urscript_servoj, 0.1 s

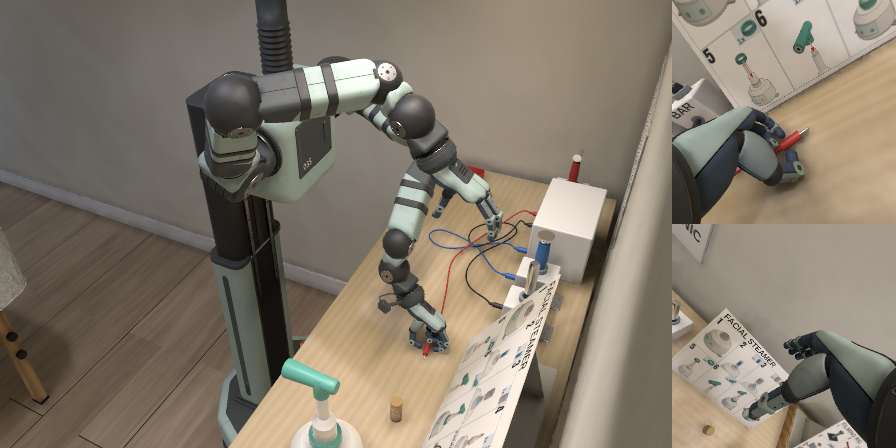R joints 152 31 50 100 61 -17 -24, 530 -189 451, 0 0 -100, 100 0 0, 81, tips 13 -10 103, 18 89 104, 3 90 105, -11 90 102. L joints 81 -13 48 81 42 44 20, 453 -103 -3, 5 -32 -95, -99 -17 0, 13, tips 15 -22 90, 14 -58 91, 5 -36 62, -9 -34 55. Torso joints 812. Base. Camera 743 -985 1073, -40 68 -61, 88 47 -4
servoj([2.6570, 0.5404, 0.8780, 1.7515, 1.0604, -0.2893, -0.4168]) # right
rq_move(0) # right
set_thumb([0.013, -0.010, 0.103]) # right
set_index([0.018, 0.089, 0.104]) # right
set_middle([0.003, 0.090, 0.105]) # right
set_ring([-0.011, 0.090, 0.102]) # right
servoj([1.4083, -0.2251, 0.8342, 1.4163, 0.7403, 0.7672, 0.3416]) # left
rq_move(215) # left
set_thumb([0.015, -0.022, 0.090]) # left
set_index([0.014, -0.058, 0.091]) # left
set_middle([0.005, -0.036, 0.062]) # left
set_ring([-0.009, -0.034, 0.055]) # left
set_torso([0.812])
set_base([0.000, 0.000, 0.0000])

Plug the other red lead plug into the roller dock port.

servoj([2.6562, 0.5407, 0.8773, 1.7497, 1.0599, -0.2897, -0.4182]) # right
servoj([1.4072, -0.2259, 0.8329, 1.4139, 0.7384, 0.7662, 0.3406]) # left
rq_move(218) # left
set_thumb([0.015, -0.023, 0.091]) # left
set_index([0.014, -0.057, 0.092]) # left
set_middle([0.005, -0.037, 0.062]) # left
set_base([0.000, 0.000, 0.0004])
